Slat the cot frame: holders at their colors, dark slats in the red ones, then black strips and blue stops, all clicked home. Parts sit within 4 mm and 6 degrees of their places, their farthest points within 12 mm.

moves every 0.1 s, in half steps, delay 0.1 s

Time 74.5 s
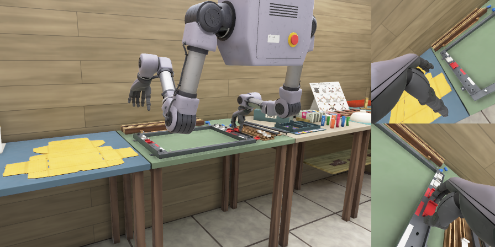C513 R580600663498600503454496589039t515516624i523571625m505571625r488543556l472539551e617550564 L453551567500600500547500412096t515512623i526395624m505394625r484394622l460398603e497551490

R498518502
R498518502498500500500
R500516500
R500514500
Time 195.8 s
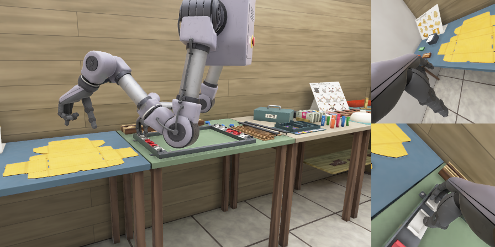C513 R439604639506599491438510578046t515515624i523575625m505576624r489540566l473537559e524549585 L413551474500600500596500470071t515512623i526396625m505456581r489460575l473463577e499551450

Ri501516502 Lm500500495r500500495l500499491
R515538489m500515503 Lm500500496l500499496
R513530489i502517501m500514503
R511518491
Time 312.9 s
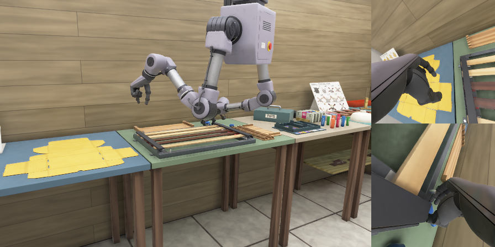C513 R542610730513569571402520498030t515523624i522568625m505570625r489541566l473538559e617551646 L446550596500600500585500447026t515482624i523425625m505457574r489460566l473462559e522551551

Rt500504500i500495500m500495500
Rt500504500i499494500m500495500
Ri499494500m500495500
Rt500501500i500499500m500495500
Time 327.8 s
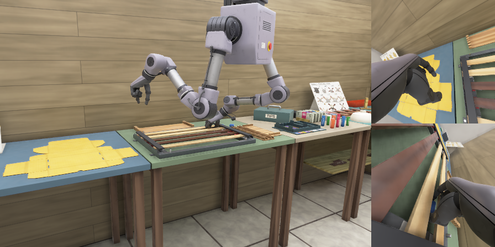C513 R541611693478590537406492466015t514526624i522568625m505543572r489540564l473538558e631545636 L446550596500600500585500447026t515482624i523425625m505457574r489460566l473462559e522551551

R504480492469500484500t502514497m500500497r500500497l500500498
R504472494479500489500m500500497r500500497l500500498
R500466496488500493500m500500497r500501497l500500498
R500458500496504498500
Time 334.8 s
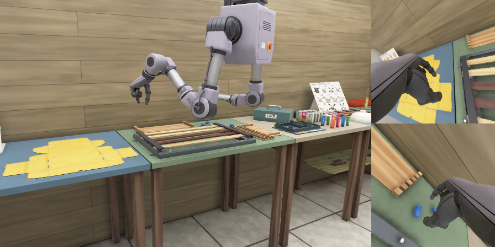C513 R533595735512599512446496584030t515515625i523578626m505543574r489540566l473538559e602553656 L446550596500600500585500447026t515482624i523425625m505457574r489460566l473462559e522551551

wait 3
Rt500497500i500504501m500500505
Rt500489501i501513501m500505523
Rt500480500i502518500m500527543
Rt500477498i502522498m500552544
Rt500484497m500555526
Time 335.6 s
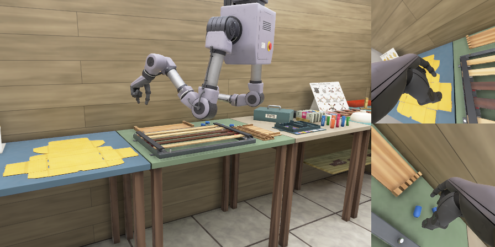C513 R533595735512599512446496584051t515504626i524590627m505549599r489540566l473538559e602553656 L446550596500600500585500447026t515482624i523425625m505457574r489460566l473462559e522551551

Ri501508498m500535506
Rm500517499
Rm500506500
hold
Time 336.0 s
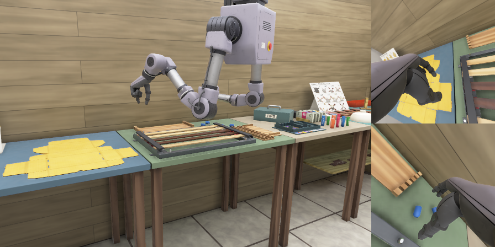C513 R533595735512599512446496584096t515488623i526605624m505603625r489540566l473538559e602553656 L446550596500600500585500447026t515482624i523425625m505457574r489460566l473462559e522551551

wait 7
R500502498502494500500t500507502i499495501m500499500
R500502498506486500500t500511502i499491501m500495500
R502504496510476499500t500513501i499489501m500492500
R502506496512470497500t500512500i499490500m500490500
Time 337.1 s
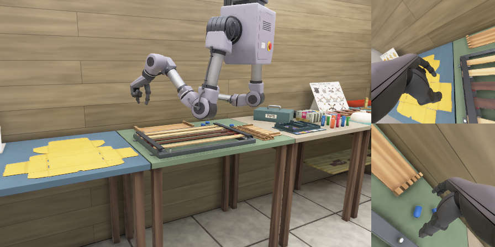C513 R533595735511598515442494581093t515494624i525600625m505604625r489540566l473538559e604553656 L446550596500600500585500447026t515482624i523425625m505457574r489460566l473462559e522551551

R502508494514466497500t500510500i499490500m500489500
R504508494514464499500t500510500i499490500m500489500
R504506494514462499500t500510500i499490500m500489500
R504506496514464499500t500511500i499489500m500489500
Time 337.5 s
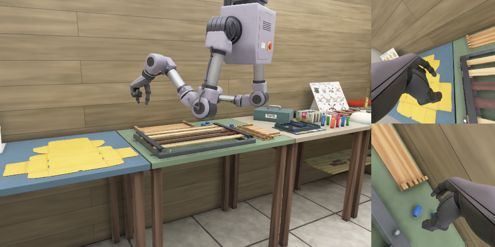C513 R533596735508596527424489564065t515508625i524586625m505591625r489540566l473538559e610552654 L446550596500600500585500447026t515482624i523425625m505457574r489460566l473462559e522551551

R502506496514464499500t500511500i499489500m500489500
R504508496514464499500t500509500i500495500m500489500
R504508496514464497500t500502500i500495500m500495500
R504506494514464497500t500502500m500495500
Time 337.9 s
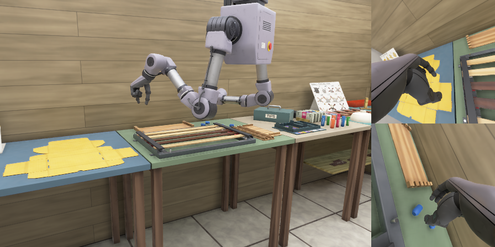C513 R534597734502593537411485543042t515520625i523575626m505578626r489540566l473538559e617551655 L446550596500600500585500447026t515482624i523425625m505457574r489460566l473462559e522551551

R504506496514464499500t500501499m500498499
R506508496514464499500t501507499i500496499m500496499r500500499l500500499
R504508496514462499500t500501500i500499500m500498500r500500501l500500501
R504506496514462499500t500503500i500498500m500498500r500500499l500500499
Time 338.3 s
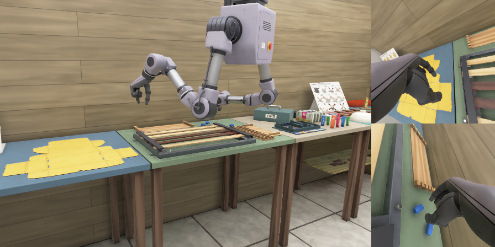C513 R534599734491588547402483513032t515524624i523571625m505572625r489540565l473538559e623549658 L446550596500600500585500447026t515482624i523425625m505457574r489460566l473462559e522551551

R504506498514464497500t499497500i500501500r500500501l500500501
R506508498514464497500t500498500
R504508496514464499500
R504506496514464499500
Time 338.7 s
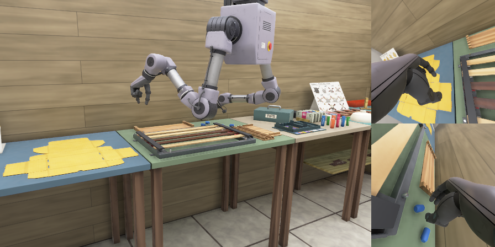C513 R535600733479583552402485485031t515524624i523570625m505570625r489540566l473538560e629547664 L446550596500600500585500447026t515482624i523425625m505457574r489460566l473462559e522551551

R504506498514464497500
R504506498514462497500m500501500
R506508498514462497500
R506506498514464499500
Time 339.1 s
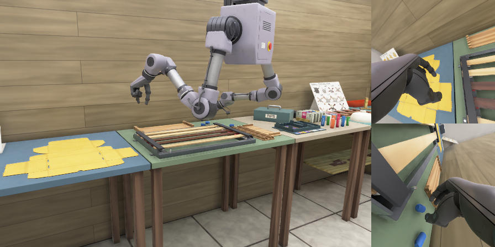C513 R535601732467577554410490458032t515523624i523570625m505570625r489540566l473538560e634543671 L446550596500600500585500447026t515482624i523425625m505457574r489460566l473462559e522551551

R504506498514464499500
R504506498512464497500
R502504500510472497500
R502504500506482498500
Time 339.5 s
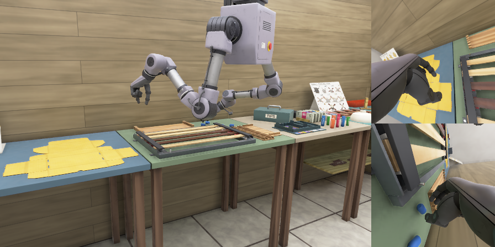C513 R536603732454572551424497436032t515523624i523570625m505571625r489540566l473538560e637540679 L446550596500600500585500447026t515482624i523425625m505457574r489460566l473462559e522551551

R502504500502490500500
hold
hold
hold
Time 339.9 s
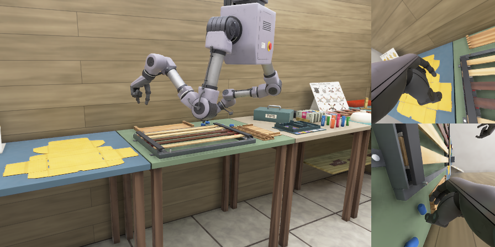C513 R536603732450571549430500429032t515523624i523570625m505571625r489540566l473538560e637538682 L446550596500600500585500447026t515482624i523425625m505457574r489460566l473462559e522551551

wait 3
R496508502
R494518504
R490528507502498500500
R489534509
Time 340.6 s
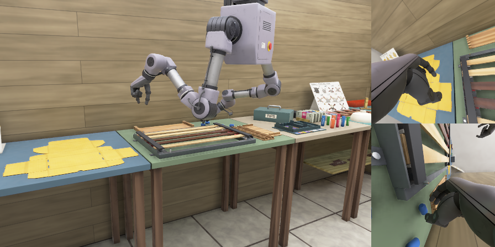C513 R535605732450571549430499429032t515523624i523570625m505571625r489540566l473538560e635539682 L446550596500600500585500447026t515482624i523425625m505457574r489460566l473462559e522551551

R490530507500498498500
R494520506
hold
R502504500500500500500
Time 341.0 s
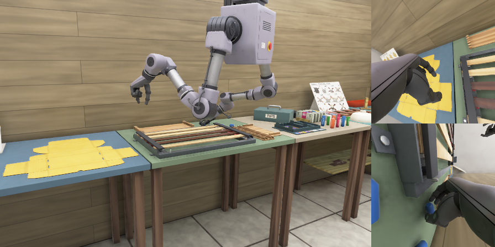C513 R533611734449571549431500428032t515523624i523570625m505571625r489540566l473538560e630542682 L446550596500600500585500447026t515482624i523425625m505457574r489460566l473462559e522551551

hold
hold
Rt500501500m500499500
Rt500504500i500497500m500496500
R502502500
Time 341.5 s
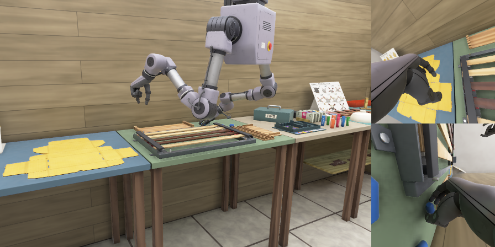C513 R533611734449571549431500428031t515524624i523570625m505571625r489540566l473538560e630542682 L446550596500600500585500447026t515482624i523425625m505457574r489460566l473462559e522551551

Rt500504500m500496500
Rt500503500i500496500m500496500
Rt500503500m500496500
Rt500503500i500496500m500496500
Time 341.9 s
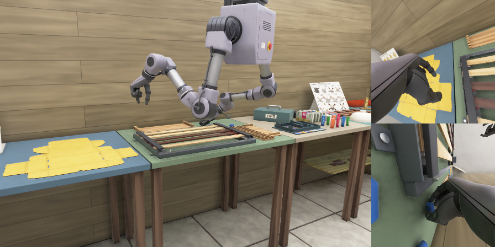C513 R533611734449571549431500428023t515528624i522567625m505565625r489540566l473538560e630542682 L446550596500600500585500447026t515482624i523425625m505457574r489460566l473462559e522551551

Rt500503500i500496500m500496500
Rt500503500i500496500m500496500
Rt500499500i500495500m500498500
Rt500506498i500497499m500498499r500500499l500500499
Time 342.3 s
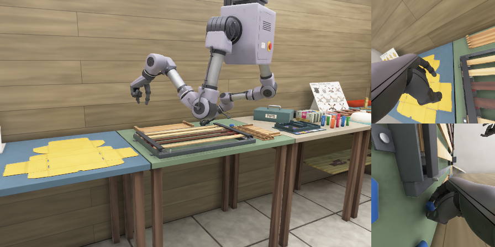C513 R533611734449571549431500428018t515530624i522565626m505562625r489540566l473538560e630542682 L446550596500600500585500447026t515482624i523425625m505457574r489460566l473462559e522551551

Rt501518494i499492497m500493496r500500497l500500497
Rt503529489i499488495m500488494
Rt503529488i499486495m500486494r500500497l500500497
Ri499485495m500485493r500500497l500500498
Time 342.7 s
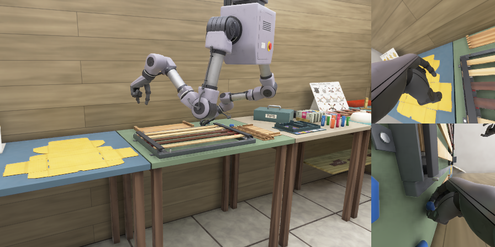C513 R533611734449571549431500428015t515532624i522564625m505561625r489540564l473538558e630542682 L446550596500600500585500447026t515482624i523425625m505457574r489460566l473462559e522551551

R502496498t504527489r500500497l500500498
R502490498t505527489r500500497l500500498
R500480500t505524491i499486496m500486494r500501497l500500498
R498472502t504518494i499489497m500489495l500501498
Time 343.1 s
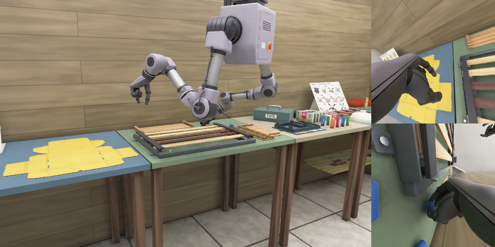C513 R534610734449571549431500428014t514533623i522564625m505561625r489540560l473538555e630542682 L446550596500600500585500447026t515482624i523425625m505457574r489460566l473462559e522551551

R500474502r500501497l500501498
R500482500r500501498l500501498
Rt502519493
hold
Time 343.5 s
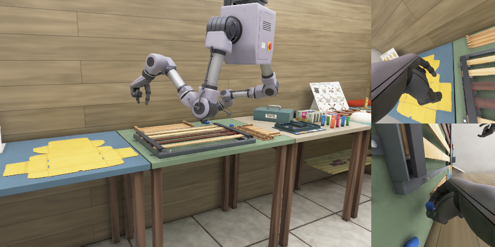C513 R533605734449571549431500428015t516533624i522564625m505561625r488542557l473539552e633540683 L446550596500600500585500447026t515482624i523425625m505457574r489460566l473462559e522551551

R500500500r500501499l500501499
hold
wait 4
R500490498494500496500
R502480496488502491500
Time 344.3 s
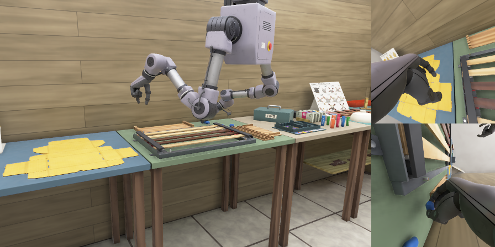C513 R533605734450571548431500428015t516533624i522564625m505561625r488543556l472540551e633540683 L446550596500600500585500447026t515482624i523425625m505457574r489460566l473462559e522551551

R502468494481504487500
R503464490473506481500
R500466492469506478500
R500474492469506478500
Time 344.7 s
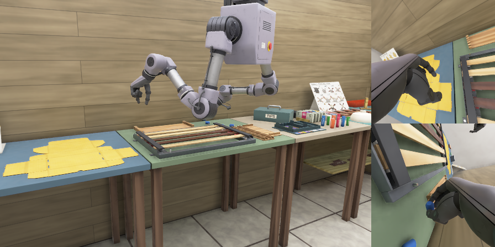C513 R534598732460584538428497430015t516533624i522564625m505561625r488543556l472540551e633539687 L446550596500600500585500447026t515482624i523425625m505457574r489460566l473462559e522551551

R502480492469506478500
R503484490467506476500
R503488490467506476500
R500492492469506478500
